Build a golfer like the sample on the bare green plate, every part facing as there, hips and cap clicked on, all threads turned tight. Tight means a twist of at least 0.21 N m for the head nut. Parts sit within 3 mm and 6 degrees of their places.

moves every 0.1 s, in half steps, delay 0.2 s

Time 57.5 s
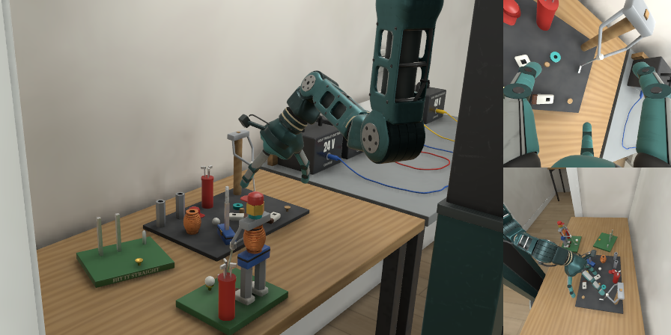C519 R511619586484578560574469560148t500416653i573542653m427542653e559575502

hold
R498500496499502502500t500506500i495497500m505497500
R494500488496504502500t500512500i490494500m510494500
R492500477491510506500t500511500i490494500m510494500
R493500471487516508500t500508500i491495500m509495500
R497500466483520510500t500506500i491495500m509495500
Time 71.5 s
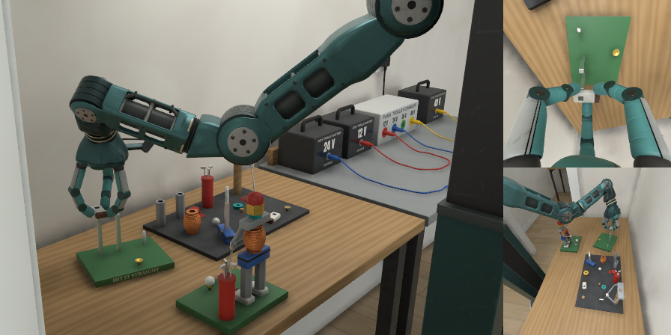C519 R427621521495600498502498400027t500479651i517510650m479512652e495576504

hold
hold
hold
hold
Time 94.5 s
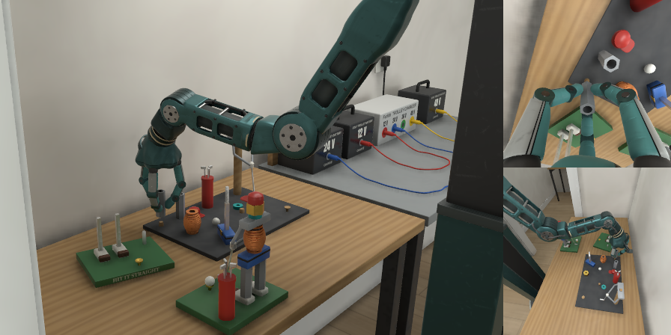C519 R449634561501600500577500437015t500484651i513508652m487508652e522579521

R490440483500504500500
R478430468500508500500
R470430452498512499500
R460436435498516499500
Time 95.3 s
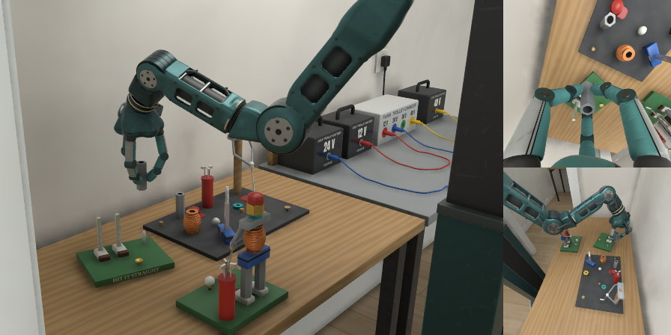C519 R440612547500600500569500428014t500484651i513508652m487508652e512575517

R454496426498518499500
R460502438500514500500
R468508451500512500500
R481514467500508500500
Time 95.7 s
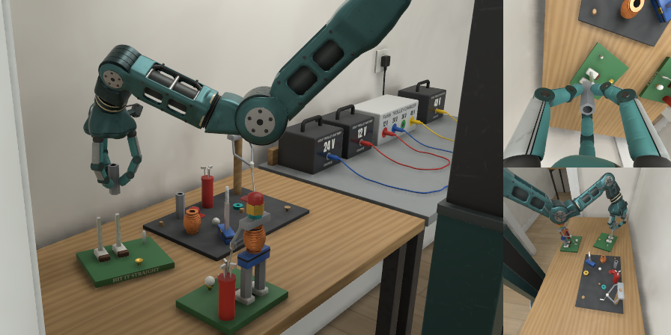C519 R429609530502600499558498419014t500484651i513508652m487508652e502568510

R489516480500506500500
R494514491
R498510499
hold
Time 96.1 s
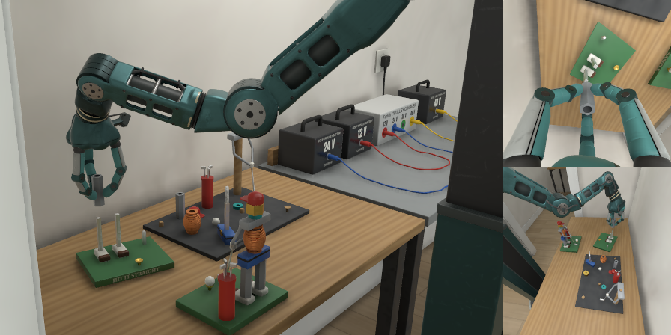C519 R425612522502600499552498415014t500484651i513508652m487508652e498564505

R502502501
hold
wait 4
R500510500t500505498i489494494
R502520501497500500500
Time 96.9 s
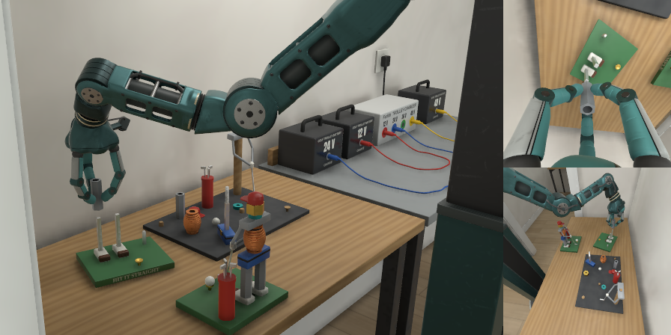C519 R424613522502600499552498415014t500484651i513508652m487508652e498564505

R502524501
R500522503
R499516502
R500510500
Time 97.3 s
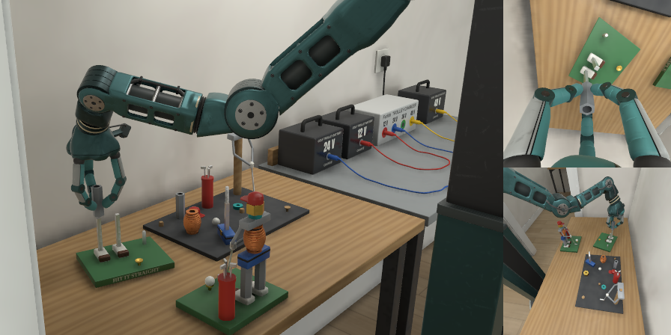C519 R424617522502600498552497415015t500484652i513508652m487508652e498565506

R500504500
hold
hold
hold
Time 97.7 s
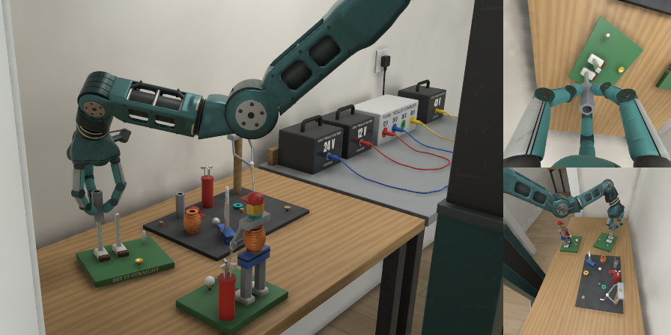C519 R424619522502600498552497415015t500484652i513508652m487508652e498565506

hold
R500510500
R500522500
R501536498
R500546500
R500550500
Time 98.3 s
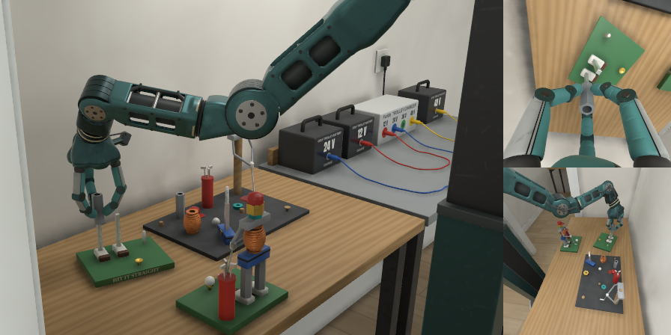C519 R424622522502600498552497415015t500484652i513508652m487508652e499565506

R500544500
R500534500
R500524500t500504498i492496496m508496496
R500516500t500501500i497499499m503498499
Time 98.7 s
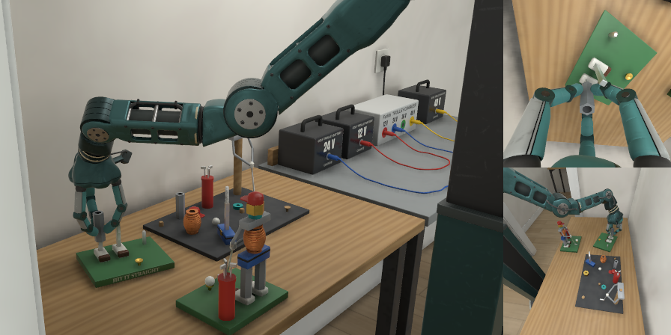C519 R424631522502600498552497415015t500484652i513508652m487508652e498564506

R500510500t500499500i501500500m499500500
R500504500t500499500m499501500
Rt500498500i501501500m499501500
Rt500497500i502501500m498501500
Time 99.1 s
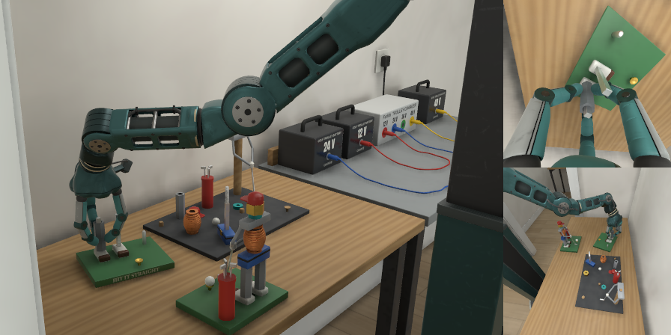C519 R424636522502600498552497415017t500483652i514508652m486508652e497563506

hold
Rt500499500i503502500m497502500
Rt500499500
hold
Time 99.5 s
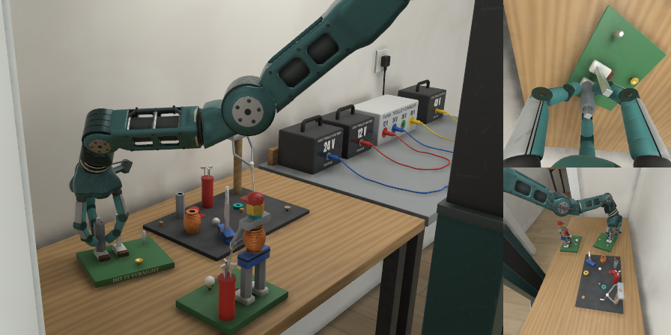C519 R424636522502600498552497415022t500480652i516509652m484509652e497564506

hold
hold
R500488500
R500474500
R500456500
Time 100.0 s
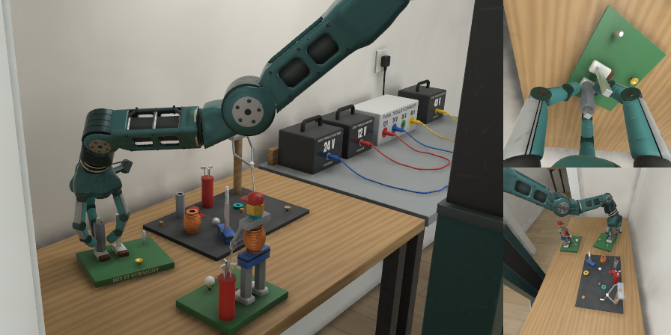C519 R424636522502600498552497415026t500479652i518511652m482511653e497564506

R502446501t500497500i503502500m497502500
R500444500
R502450501500502500500i502501500m498501500
R508462510500504500500
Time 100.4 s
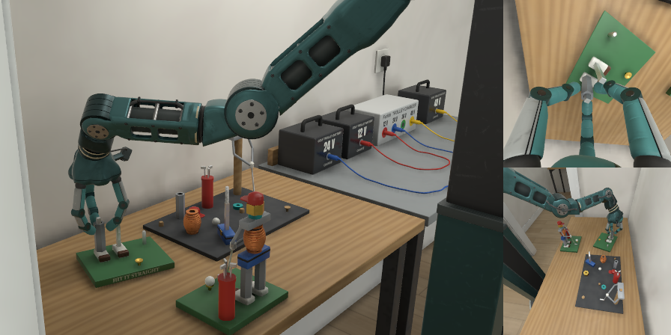C519 R424627522501600498552497415027t500478652i519511652m481511653e499565506

R516474523501506498500
R528482544501510498500
R541484563500516500500
R551490577500520500500
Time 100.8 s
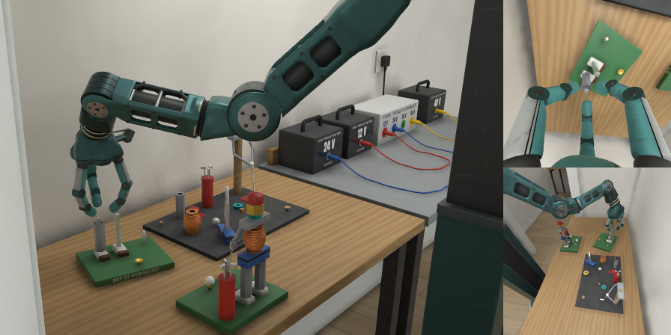C519 R426619524501600498550498413032t500476652i521512652m479512653e500566507

R558496584503522500500
R560500586503522500500
R558502584502522501500
R557508586502522501500
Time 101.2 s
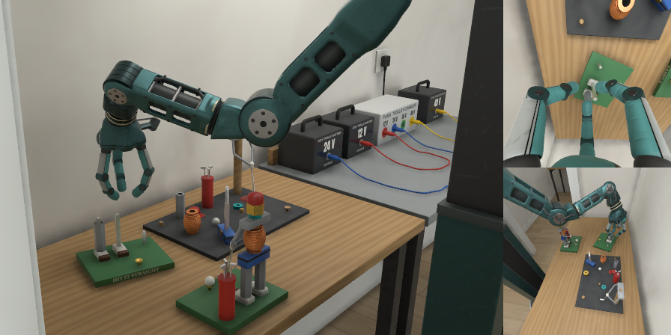C519 R436617539501600499538499407032t500476652i521512652m479512653e506571513

R557514586501522498500
R553518581501520498500
R549522573502518501500
R541526560502516501500
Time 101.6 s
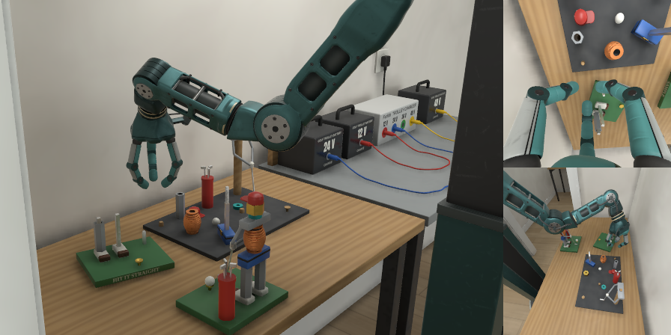C519 R448618558500600499522499403032t500476652i521512652m479512653e513575519

R532530545503512500500
R518530527501506498500
R510526514500504500500
R503518507
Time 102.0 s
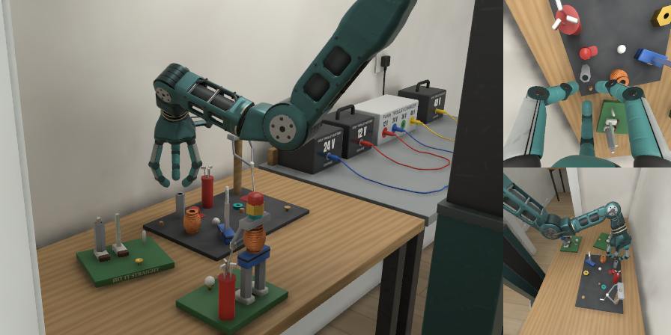C519 R457624571500600500511500401032t500476652i521512652m479512653e518576524

R502512501
hold
hold
R498500499
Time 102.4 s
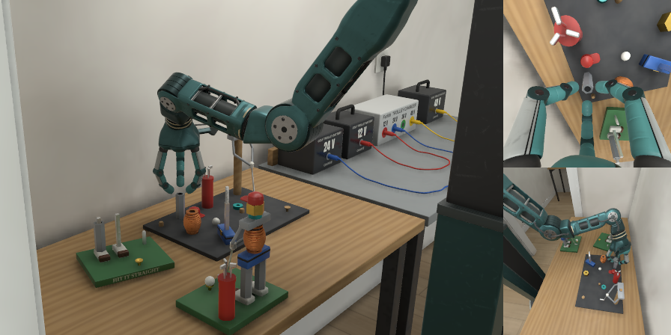C519 R458628573500600500509500400032t500476652i521512652m479512653e518577525

hold
R500500500
hold
hold
R500510500
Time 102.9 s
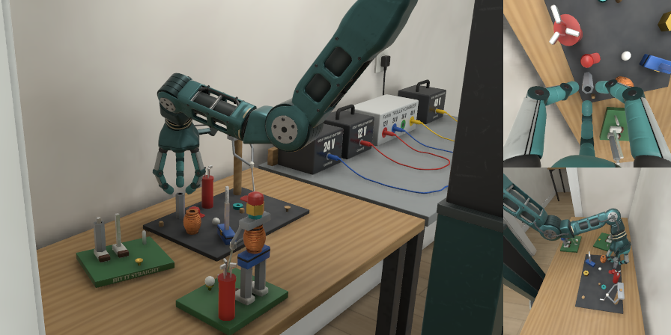C519 R458628573500600500509500400032t500476652i521512652m479512653e518577524

R501524498
R501536498
R500544500
R500540500
R500532500t500502500i498499500m503498500
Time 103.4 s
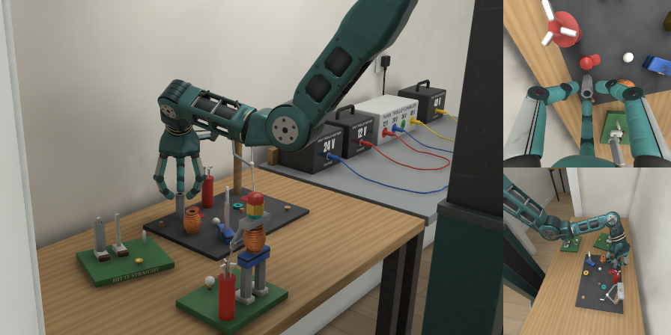C519 R459632572500600500509500400032t500476652i521512652m479512653e519577524

R500520500t500507500i496497500m505497500
R500512500t500509501
Rt500504501i495497500m505497500
Rt500504500i495497500m505497500
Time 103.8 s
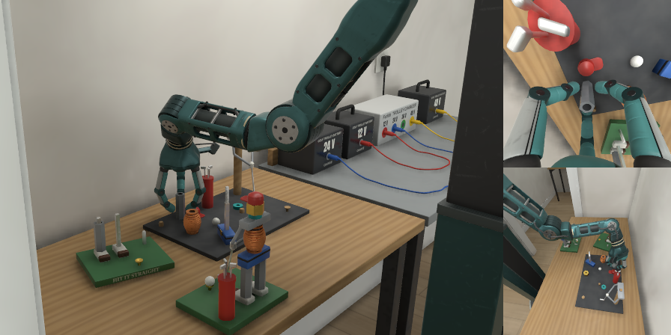C519 R459639572500600500509500400027t500479652i519511653m481511653e519577524

Rt500502499i499499499m501499499
Rt500505498i496498498m505497497
Rt500507497i493496496m508496496
hold
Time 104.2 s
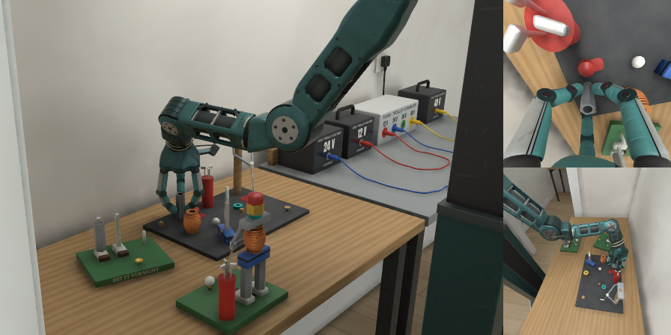C519 R459640572500600500509500400017t500484653i515509653m485509653e519577524

Rt500507497
Rt500506497m507496496
R500494500
R500486500
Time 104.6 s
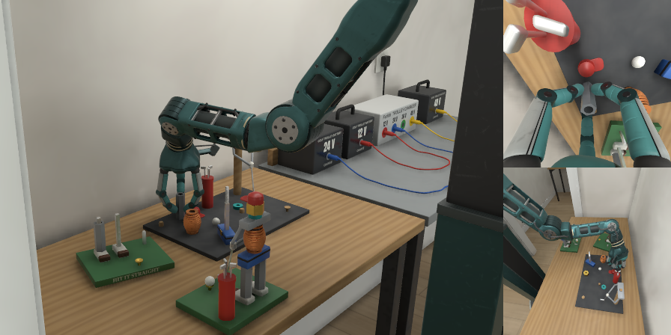C519 R459640572500600500509500400015t500485652i514508652m486508652e519577524

R500478500
R501476498
R500478500
R500482500t500507497i492496496m509495496
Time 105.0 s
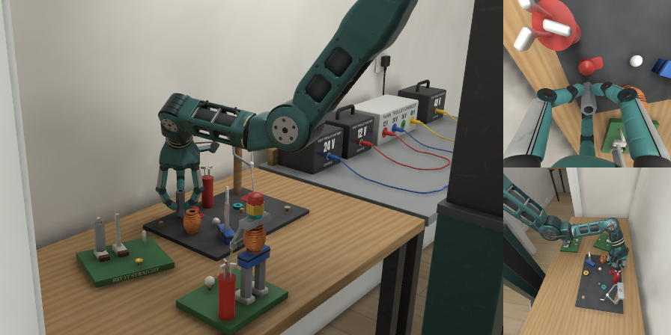C519 R459638572500600500509500400015t500485652i514508652m486508652e519577524

R500490500501500498500t500508496i491495495m510495495
Rt500509496i490495495m511494495
Ri491495495m511494495
hold
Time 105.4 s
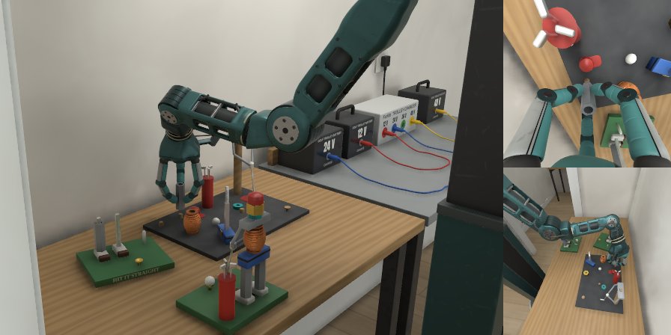C519 R459634572500600500509500400014t500485652i514508652m486508652e519577524

Rm511494494
hold
hold
R498486499
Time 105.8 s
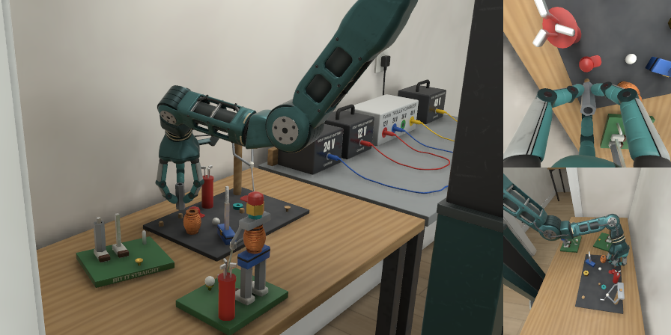C519 R459634572500600500509500400014t500486652i514508651m486508652e519577524

R497468498500498500500
R494446488500494500500
R487432476500490500500
R476428457500482500500
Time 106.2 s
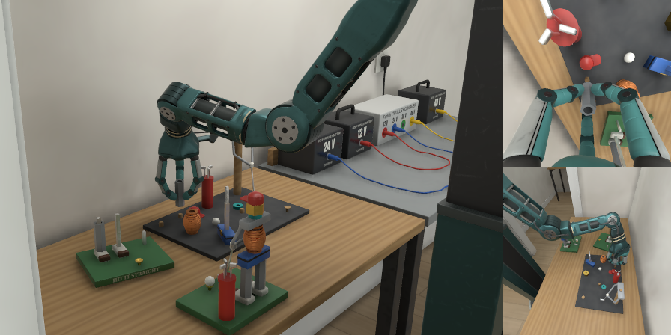C519 R458631572500600501510500400014t500486652i514508651m486508652e519577524

R465430439498474499500
R454440422498468499500
R451454417498464499500
R450470414498462499500i491496495m511495494
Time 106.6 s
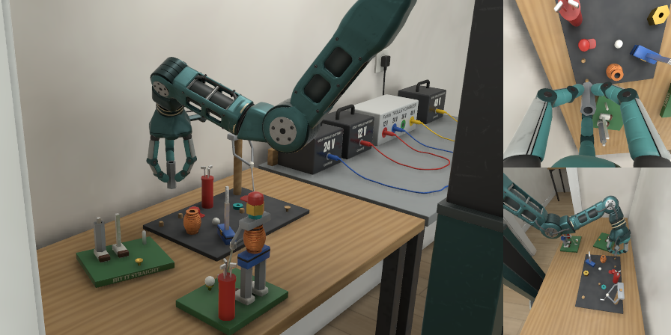C519 R454617564500600500522500402014t500486652i514508651m486508652e516576521

R450480414497462500500i491496495m511495494
R450488414497464500500i491496496m511495495
R454496419497466500500i491496496m511495495
R460502431499470502500i490496496m511495495
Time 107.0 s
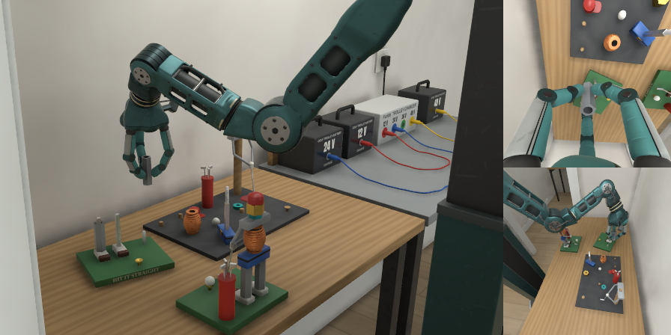C519 R443609546501600500547500412014t500486652i514508651m486508652e511574515

R467508443499474502500i490496495m511495494
R477514460500482500500i490496495m511495494
R486516475498488499500i490496495m511495494
R494514488i490496496m511495495
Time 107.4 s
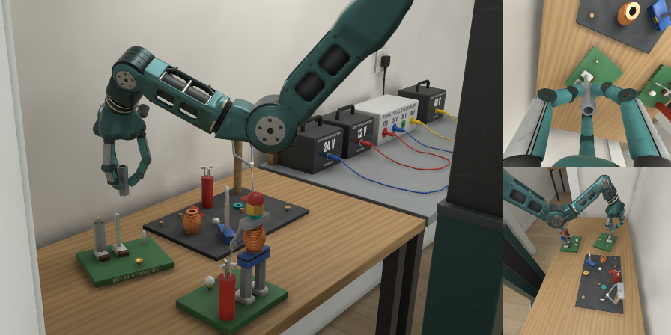C519 R434610531501600499566499425014t500486652i514508652m486508652e508573510

R498510496i490497496m511495495
R500506500i490497496m511495495
Ri490497495m511495494
Ri490497495m511495494
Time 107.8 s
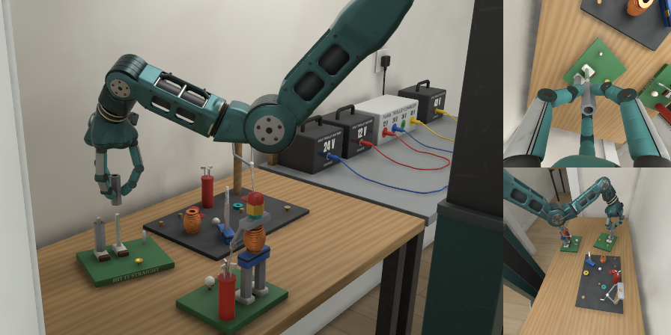C519 R432613527501600499570498429014t500486652i514508652m486508652e507572509

Ri490497495m511495494
Ri490497496m511495495
Ri490497496m511496495
Ri490497496m511496495
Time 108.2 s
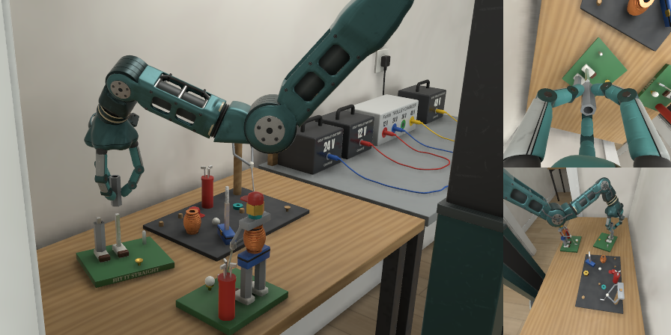C519 R432613527501600499570498428014t500486652i514508652m486508652e507572509

Ri490497495m511496494
Ri490497495m511496494
Ri490497495m511496494
R500502500i490497496m511496495
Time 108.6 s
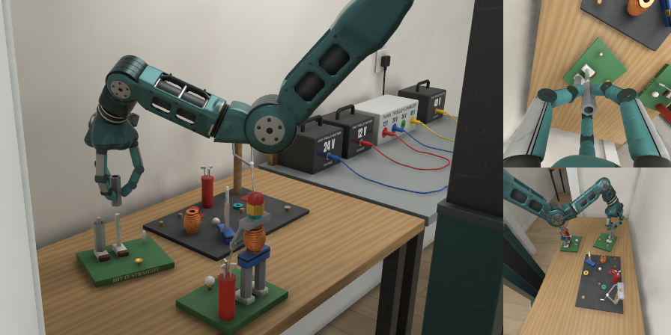C519 R432613527501600499570498428014t500486652i514508652m486508652e507572509

R502512501i490497496m511496495
R502520501502500501500i490497496m511496495
R500524500i490497495m512496495
R501524498i490497495m512496495
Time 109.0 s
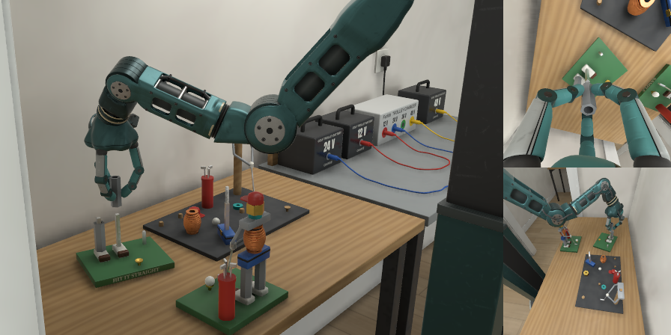C519 R432614527501600499570498428014t500486652i514508652m486508652e507572509

R500518500i490497495m512496495
R500512500i490497495m512496494
Ri490497495m512496494
Ri490498495m512496494
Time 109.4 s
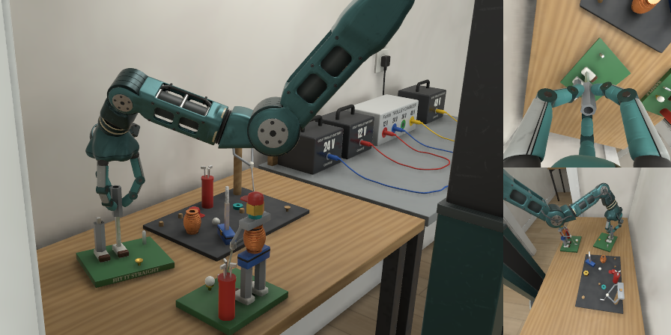C519 R432619527501600500570499428014t500486652i514508652m486508652e509573508

Ri490497495m512496494
Ri490497496m512496495
Ri490498496m512496495
Ri490498496m512496495
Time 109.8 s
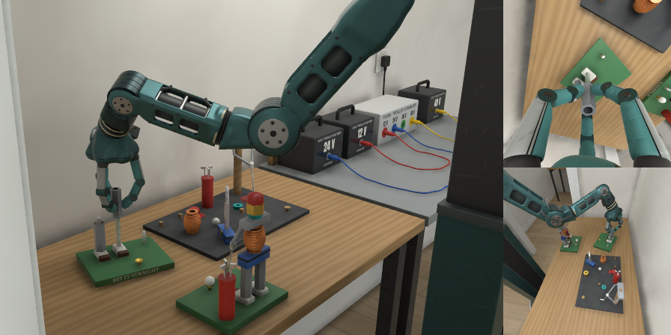C519 R432620527501600500570499428014t500486652i514508651m486508652e509573508

Ri490497495m512496494
Ri490497495m512496494
R500500500i490498495m512496494
R500510500i490498496m512496494
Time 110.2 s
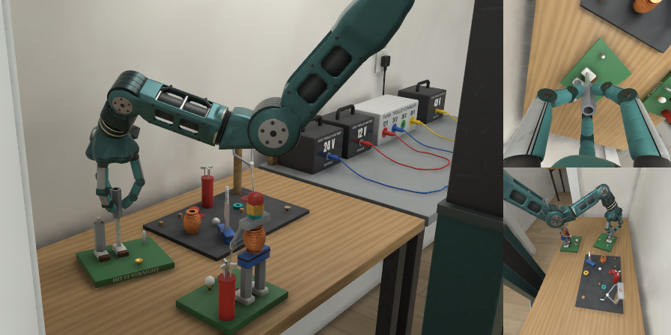C519 R432620527501600500570499428014t500486652i514508651m486508652e509573508

R500522500i490498496m512496494
R502536501i490498496m512496494
R502546501i489498495m512496494
R500550500i489498495m512496494
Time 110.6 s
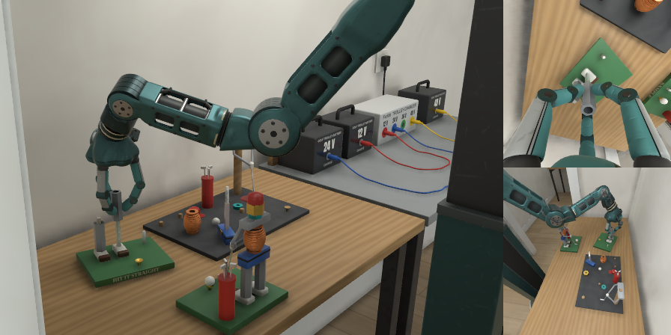C519 R432622527501600499570499428014t500486652i514508651m486508652e509574508

R500546500i489498495m512496494
R500534500i489498496m512496494
R500524500t500506497i492498497m509497496
R500516500500500500500t500502499i497499499m503499499
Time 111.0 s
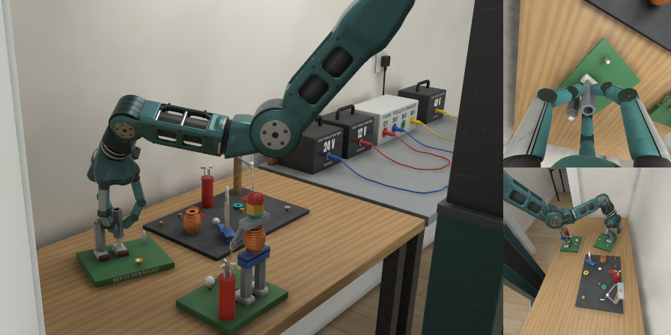C519 R432632527501600499570499428014t500486652i514508651m486508652e510574508

R500510500t500499500i501500500m499500500
Rt500499500
Rt500498500i502501500m499501500
Rt500498500m498501500
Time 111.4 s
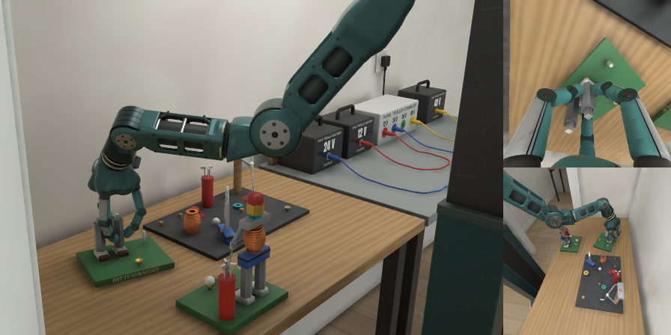C519 R432636527501600499570499428016t500485652i515508652m485509652e509574508

Rt500497500i503502500m497502500
Rt500496500
Ri501501500
Rt500498500
Rt500499500i501500500
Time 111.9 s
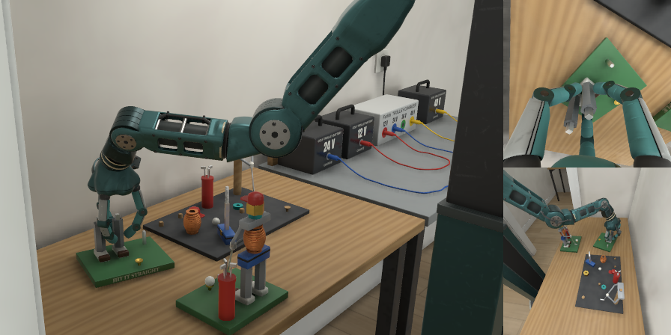C519 R432636527501600499570499428024t500481652i518510652m482510652e509574508

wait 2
R500488500
R500474500
R500456500
R502444501t500499500m499500500
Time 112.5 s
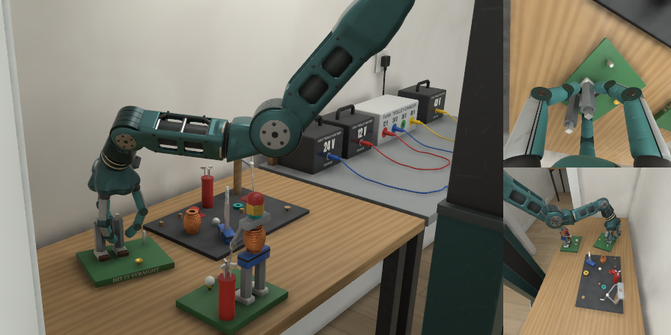C519 R432635527501600499570499428026t500479652i519511652m482511652e509574508

R500444500
R502452501
R510462507
R522472518500502500500
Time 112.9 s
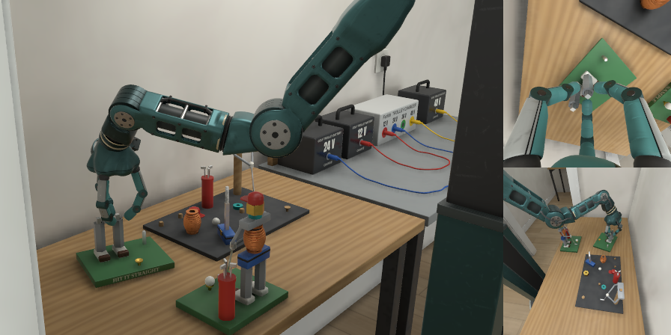C519 R432625527501600500570499428027t500478652i519511652m481511652e509574508

R542480531500504500500
R561486545500506500500
R575492557500508500500
R581496562500508500500
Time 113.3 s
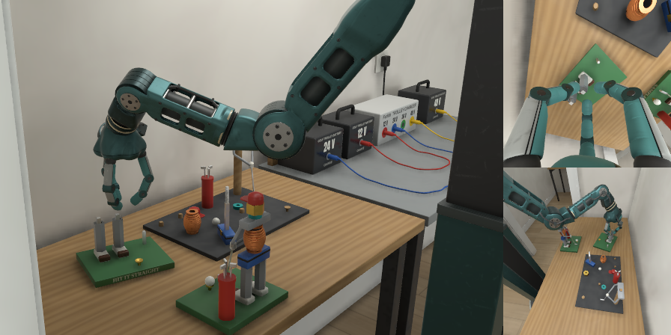C519 R437618531501600500569499427027t500478652i519511652m481511653e512576510

R583502563501508498500
R581506562501508498500
R580512563500508500500
R580516563500508500500
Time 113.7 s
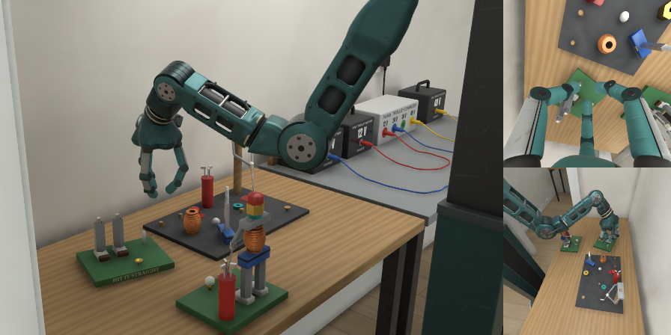C519 R453617543500600500565500424027t500478652i519511652m481511653e524582513

R576522558500506500500
R568528552501506498500
R555534541
R540536530502504501500
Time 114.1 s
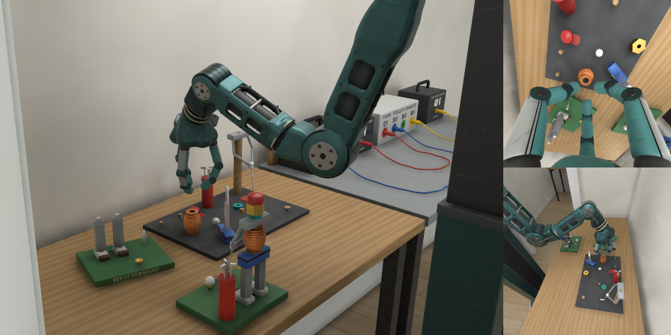C519 R470620556500600499560500420027t500478652i519511652m481511653e536586515

R525534517
R511528508
R502520504
R499512502
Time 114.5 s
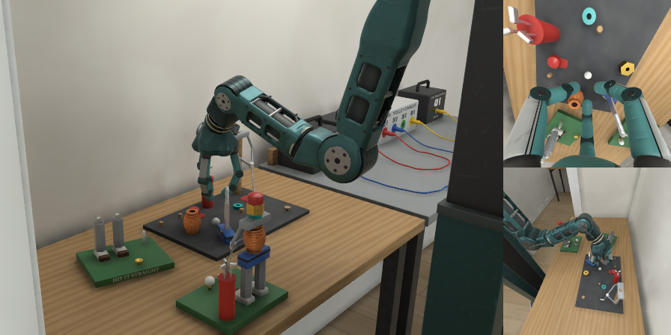C519 R479628563499600500558500419027t500478652i519511652m481511653e543588514

R500506500
hold
hold
hold
